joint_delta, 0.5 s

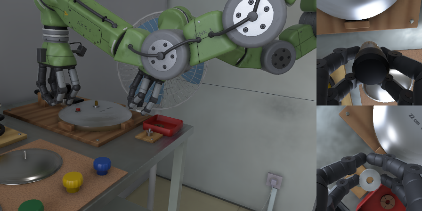R joints -37 -25 67 69 150 107 -134, 438 91 77, 25 28 -93, 73 -68 0, 0, tips 18 -10 143, 18 4 142, -18 22 147, -18 -21 147. L joints 6 19 31 65 114 154 103, 576 246 98, 0 0 -100, -99 10 0, 19, tips 18 18 145, 18 -17 145, -18 -5 140, -18 5 141. Torso joints 759. Base. Camera 38 738 321, 44 -85 -30, -88 -48 8

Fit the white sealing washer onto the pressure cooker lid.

R550727414340465472624500t500501500i500499500m500482494r500518494 L500499502500499502498485t500466481i497547467m500531478r500469477 B500500500
